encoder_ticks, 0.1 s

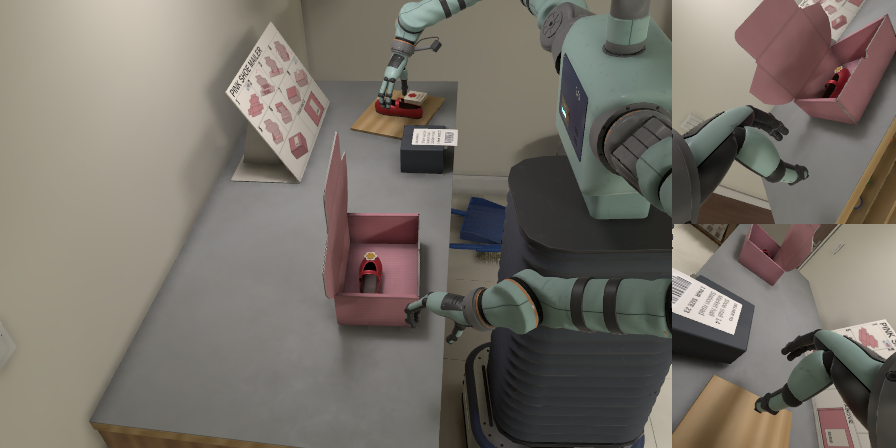R joints 35 97 -50 95 148 -54 -52, 419 -434 128, 0 0 -100, 58 82 1, 69, tips 13 -1 105, 18 80 105, 4 80 105. L joints -43 94 20 128 72 -16 18, 359 367 137, 23 -11 -97, -87 41 -26, 50, tips 13 -8 104, 17 -71 106, 4 -71 105. Torso joints 295. Base. Camera 407 1034 937, 11 -76 -64, -99 -7 -8
2441,3152,1474,3134,3732,1433,1454,69,13,-1,105,18,80,105,4,80,105,1563,3112,2270,3499,2871,1867,2254,50,13,-8,104,17,-71,106,4,-71,105,295,0,0,2048

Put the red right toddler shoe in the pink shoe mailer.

2427,3122,1497,2982,3839,1267,1343,68,13,-1,105,18,80,105,4,80,105,1564,3112,2270,3499,2870,1866,2255,50,13,-8,104,17,-71,106,4,-71,105,295,0,0,2048
